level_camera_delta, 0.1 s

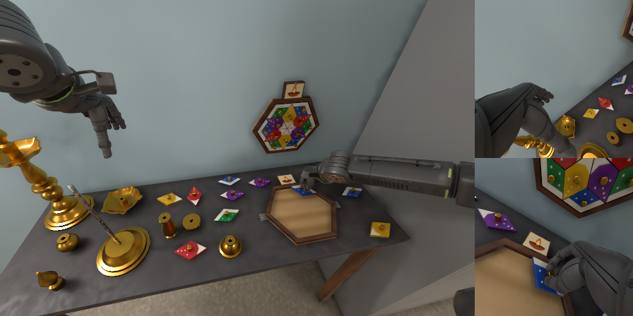R 240 520 452, -11 99 -6, 4 6 100, 7, tips 12 29 104, 20 49 105, 5 49 105, -9 34 51, -18 34 46. L -244 212 313, 0 100 0, 22 0 -97, 81, tips 13 10 103, 18 -89 104, 3 -90 105, -11 -90 102, -24 -88 86. Base. Camera 554, 0 65 76, 100 0 0

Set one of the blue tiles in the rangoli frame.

R500502501500500500502t500498500i500502500m500501500r500500500l500500500 L500500500 B500500500
